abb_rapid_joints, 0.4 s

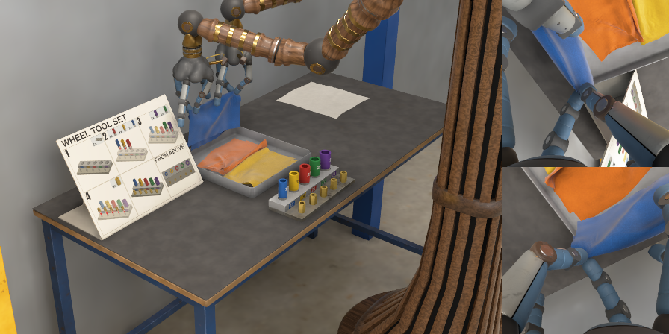R joints 3 67 -88 58 69 -80 44, 761 93 194, 0 0 -100, 98 20 0, 0, tips 0 -9 175, 115 0 177, 0 8 173, -116 0 177. L joints -26 40 50 78 -31 -104 -4, 760 290 194, 0 0 -100, -93 -37 0, 0, tips 0 2 180, 116 0 177, 0 -13 182, -116 0 177. Torso joints 601. Base. Camera -778 1901 1166, 56 -69 -47, -78 -63 0
T_ROB_R: MoveAbsJ [3.0,67.4,-87.8,57.7,69.2,-79.5,44.4], vmax, fine, tool0;
T_ROB_R: g_MoveTo 0.0;
T_ROB_R: Set_thumb [0.0,-9.5,174.8];
T_ROB_R: Set_index [115.5,0.0,176.5];
T_ROB_R: Set_middle [-0.3,8.4,173.0];
T_ROB_R: Set_ring [-115.9,0.1,177.0];
T_ROB_L: MoveAbsJ [-25.6,40.4,50.1,77.6,-30.8,-103.8,-3.5], vmax, fine, tool0;
T_ROB_L: g_MoveTo 0.0;
T_ROB_L: Set_thumb [0.0,2.3,180.3];
T_ROB_L: Set_index [115.6,0.1,177.0];
T_ROB_L: Set_middle [-0.3,-13.1,181.7];
T_ROB_L: Set_ring [-116.2,-0.1,177.0];
Set_torso [600.8];
Set_base [0.0,0.0,0.0];

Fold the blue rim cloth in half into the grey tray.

T_ROB_R: MoveAbsJ [3.9,66.0,-88.6,60.2,68.0,-79.1,46.3], vmax, fine, tool0;
T_ROB_R: g_MoveTo 0.1;
T_ROB_R: Set_thumb [0.0,6.7,163.7];
T_ROB_R: Set_index [115.6,0.0,176.3];
T_ROB_R: Set_middle [-0.3,-13.9,156.7];
T_ROB_R: Set_ring [-115.8,0.1,177.1];
T_ROB_L: MoveAbsJ [-27.3,38.6,52.1,79.5,-30.3,-103.4,-4.2], vmax, fine, tool0;
T_ROB_L: Set_thumb [0.0,-25.7,161.8];
T_ROB_L: Set_index [115.7,0.1,176.9];
T_ROB_L: Set_middle [-0.4,29.2,150.0];
T_ROB_L: Set_ring [-115.8,-0.1,177.1];
Set_base [0.1,0.0,0.0];
